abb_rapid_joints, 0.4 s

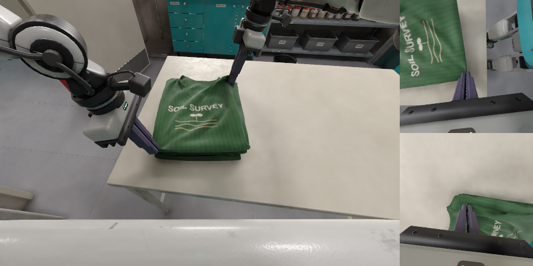R joints 108 13 -121 47 -50 79 117, 616 -120 901, 0 18 -98, -100 1 0, 4. L joints 145 34 -141 130 -52 46 151, 332 127 884, -2 -21 -98, -100 0 2, 2. Torso joints 266. Base. Head 0 55. Camera 142 0 1224, 57 0 -82, 0 -100 0
T_ROB_R: MoveAbsJ [108.4,12.7,-120.7,47.5,-49.6,79.1,117.1], vmax, fine, tool0;
T_ROB_R: g_MoveTo 3.8;
T_ROB_L: MoveAbsJ [144.7,34.3,-141.4,129.8,-52.2,45.7,150.6], vmax, fine, tool0;
T_ROB_L: g_MoveTo 2.4;
Set_torso [266.0];
Set_base [0.0,0.0,0.0];
Set_head [-0.1,54.9];

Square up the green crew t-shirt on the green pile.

T_ROB_R: MoveAbsJ [108.4,12.6,-120.7,47.3,-49.6,79.2,117.1], vmax, fine, tool0;
T_ROB_R: g_MoveTo 5.5;
T_ROB_L: MoveAbsJ [143.5,36.1,-140.3,129.4,-51.9,47.6,150.2], vmax, fine, tool0;
T_ROB_L: g_MoveTo 4.6;
Set_torso [265.1];
Set_base [0.1,0.0,0.0];
